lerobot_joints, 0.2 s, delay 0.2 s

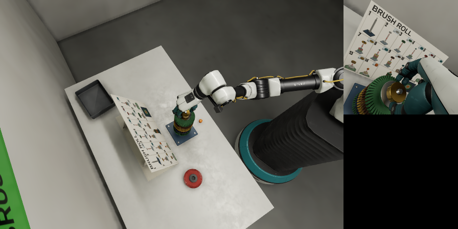R joints 57 47 71 27 -91 9, 541 -622 276, 0 0 -100, 86 -50 0, 43, tips 15 18 124, 24 76 125, 6 75 125, -10 41 66, -22 39 59. Torso joints 287. Base. Camera 864 -458 1145, -29 -22 -93, -64 76 2
{"j1.pos": 57.3, "j2.pos": 47.4, "j3.pos": 70.7, "j4.pos": 27.0, "j5.pos": -91.3, "j6.pos": 9.5, "grip.pos": 45, "thumb_x.pos": 14.9, "thumb_y.pos": 17.8, "thumb_z.pos": 124.1, "index_x.pos": 23.8, "index_y.pos": 75.8, "index_z.pos": 125.3, "middle_x.pos": 6.4, "middle_y.pos": 75.5, "middle_z.pos": 125.4, "ring_x.pos": -9.5, "ring_y.pos": 40.6, "ring_z.pos": 65.8, "little_x.pos": -21.6, "little_y.pos": 39.2, "little_z.pos": 59.2, "t1.pos": 286.6, "forward.pos": 0.0, "left.pos": 0.0, "turn_left.pos": 0.0}

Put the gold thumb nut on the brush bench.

{"j1.pos": 57.3, "j2.pos": 47.4, "j3.pos": 71.0, "j4.pos": 27.0, "j5.pos": -91.6, "j6.pos": 9.7, "grip.pos": 44, "thumb_x.pos": 15.2, "thumb_y.pos": 18.1, "thumb_z.pos": 123.9, "index_x.pos": 23.8, "index_y.pos": 75.0, "index_z.pos": 125.7, "middle_x.pos": 6.3, "middle_y.pos": 75.3, "middle_z.pos": 125.5, "ring_x.pos": -9.5, "ring_y.pos": 40.3, "ring_z.pos": 65.2, "little_x.pos": -21.5, "little_y.pos": 39.2, "little_z.pos": 59.3, "t1.pos": 286.6, "forward.pos": 0.0, "left.pos": 0.0, "turn_left.pos": 0.0}
